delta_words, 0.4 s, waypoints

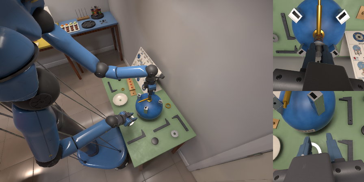R -57 862 400, 54 70 46, 61 5 -79, 36. L 70 765 549, 0 100 0, -23 0 97, 17. Base. Camera 1046, -3 80 59, 100 4 0

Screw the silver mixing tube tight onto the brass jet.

R right 0 tipaway 0 L down 1 away 1 cw 6 open 26 B500500500
